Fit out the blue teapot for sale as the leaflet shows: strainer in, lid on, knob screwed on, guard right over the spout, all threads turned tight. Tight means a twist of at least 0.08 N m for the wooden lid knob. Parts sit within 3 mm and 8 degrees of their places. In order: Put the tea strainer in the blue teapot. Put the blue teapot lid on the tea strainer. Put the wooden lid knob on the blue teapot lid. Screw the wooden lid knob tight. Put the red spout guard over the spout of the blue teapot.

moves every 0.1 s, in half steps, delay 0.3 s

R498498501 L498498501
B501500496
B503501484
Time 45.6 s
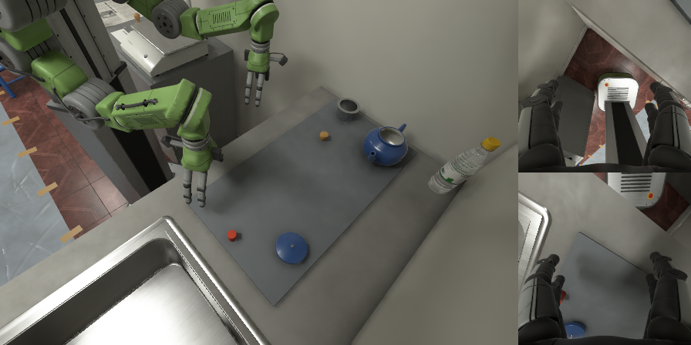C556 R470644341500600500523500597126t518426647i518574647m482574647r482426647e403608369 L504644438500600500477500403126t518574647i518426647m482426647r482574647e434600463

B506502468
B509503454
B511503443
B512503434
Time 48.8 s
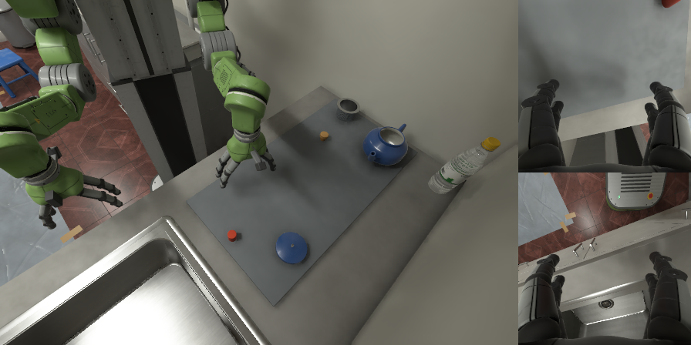C556 R400644317500600500591500541126t518426647i518574647m482574647r482426647e382608387 L497644348500600500409500459126t518574647i518426647m482426647r482574647e475600419

E629510
E620509
E595507
E560504
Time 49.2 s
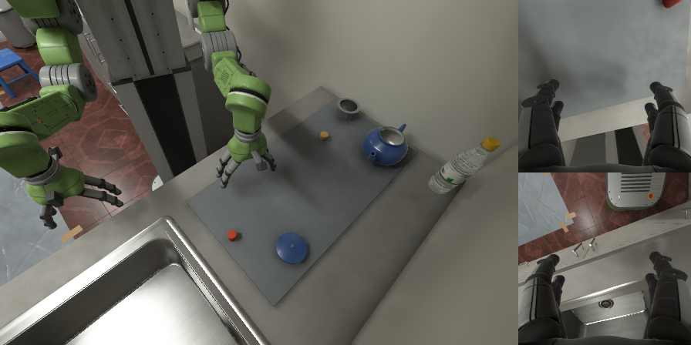C556 R400644317500600500591500541126t518426647i518574647m482574647r482426647e382608387 L497644348500600500409500459126t518574647i518426647m482426647r482574647e475600419

hold
hold
hold
hold
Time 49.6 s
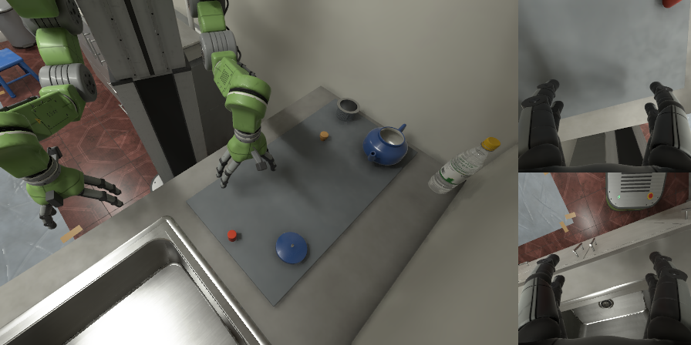C556 R400644317500600500591500541126t518426647i518574647m482574647r482426647e382608387 L497644348500600500409500459126t518574647i518426647m482426647r482574647e475600419

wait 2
L533498505500478500500t500498500i500502500m500502500r500498500
L569498506500452500500t500492500i500508500m500508500r500492500
L596496513500428500500t500488500i500512500m500512500r500488500
L610494524500410500500t500489500i500511500m500511500r500489500
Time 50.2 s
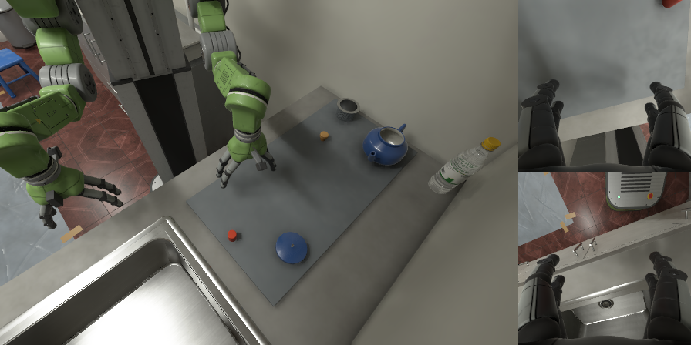C556 R400644317500600500591500541126t518426647i518574647m482574647r482426647e382608387 L498644348500600500409500458126t518574647i518426647m482426647r482574647e475600419

L606492539499400498500t500492500i500504500m500504500r500496500
L596492550501398497500i500504500m500504500r500496500
L582492559501398497500t500499501i500512501m500512501r500488501e521502508
L573492563501398497500t500505500i500501500m500501500r500499500e517498512
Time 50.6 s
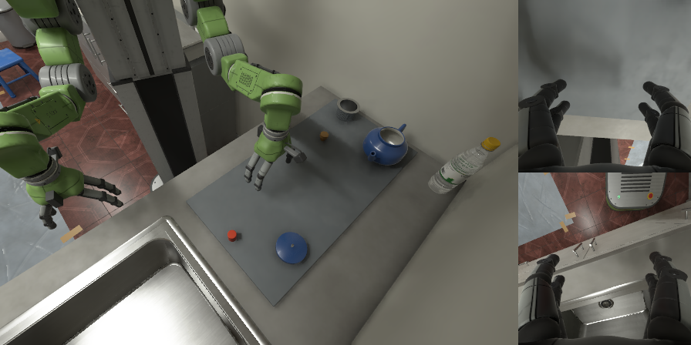C556 R400644317500600500591500541126t518426647i518574647m482574647r482426647e382608387 L516643351499600500440499420108t518562647i518438647m482438647r482562647e480600415

L565492565501398497500t500500499i500499499m500499499r500501499e515498513
L559492565502400499500t500488500i500515500m500515500r500485500e515498513
L555494565502400499500t500498500i500499500m500499500r500501500e513496514
L552494564500400500500t500502500e511496515
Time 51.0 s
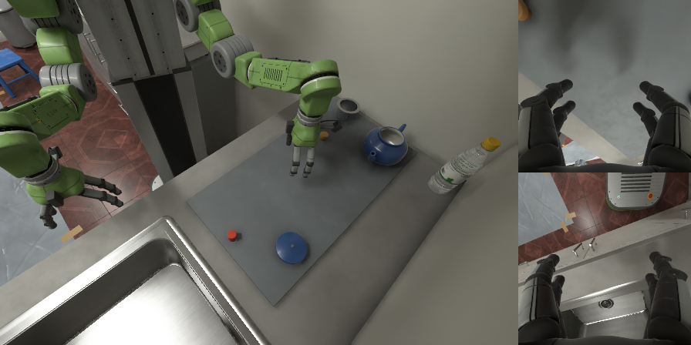C556 R400644317500600500591500541126t518426647i518574647m482574647r482426647e382608387 L537642364500600500522500402101t518561647i518444647m482444647r482556647e486601417

L546494567500400500500i500491499m500491499r500509499e511498515
L542492567502398499500e509498514
L537492566502398499500e509500514
L533494566502400499500e509498514
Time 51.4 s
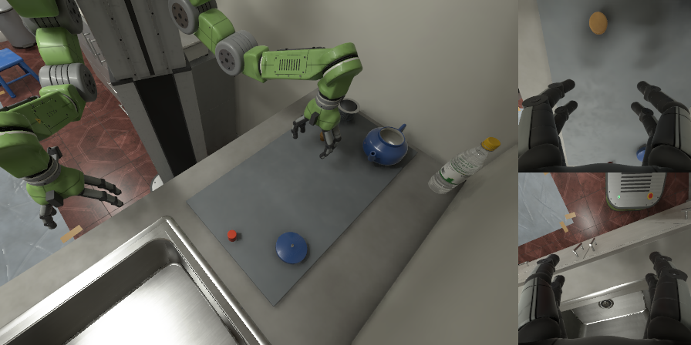C556 R400644317500600500591500541126t518426647i518574647m482574647r482426647e382608387 L549641378499600499583500444097t518558647i518444647m482444647r482556647e489600421

L531496567502400499500e509500514
L529494566502398499500e509496514
L530494565502398499500e512498512
L536496563502398499500e520494510
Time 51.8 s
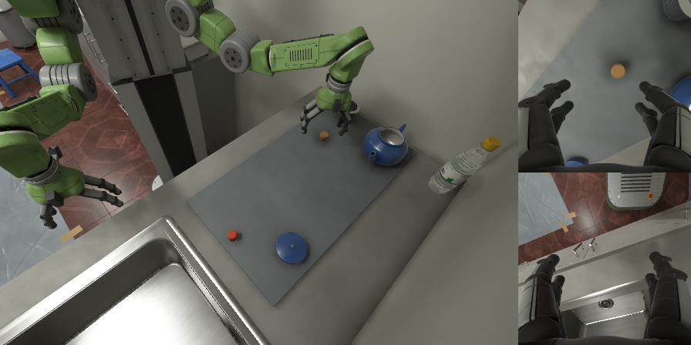C556 R400644317500600500591500541126t518426647i518574647m482574647r482426647e382608387 L556640391500600499600501508100t518558647i518442647m482442647r482558647e490600423

L550498560500400500500e533490509
L564496561500400500500e547486507
L572498566502398499500e560492510
L579500569502402499500e568498513
